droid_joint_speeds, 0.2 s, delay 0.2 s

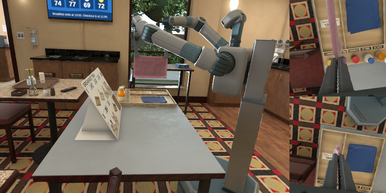R joints 128 13 -103 92 -53 86 34, 535 13 325, 0 0 -100, -64 77 0, 4. L joints 111 20 -89 61 103 -107 -97, 716 162 325, 0 0 -100, -65 76 0, 4. Torso joints 617. Base. Camera -183 1322 448, 54 -79 -30, -81 -58 5

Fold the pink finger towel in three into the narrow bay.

[0.00, 0.00, 0.00, 0.00, 0.00, 0.00, 0.00, 1.00, 0.00, 0.00, 0.00, 0.00, 0.00, 0.00, 0.00, 1.00, 0.000, 0.000, 0.000, 0.00]
